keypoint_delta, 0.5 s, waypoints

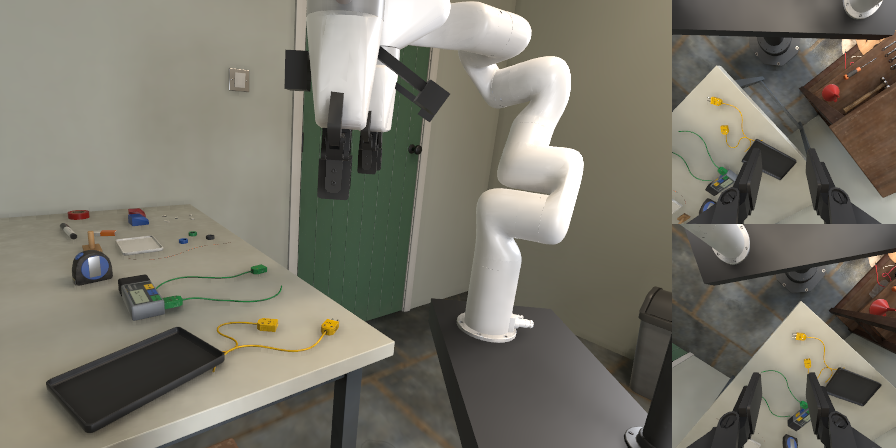R 64 70 725, 2 100 0, -25 0 -97, 46. L 3 60 441, 0 100 0, -6 0 -100, 46. Camera 382, 1 26 97, 100 -6 0

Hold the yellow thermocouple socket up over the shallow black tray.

R424546484571492466479506530 L498522526551502527463498501
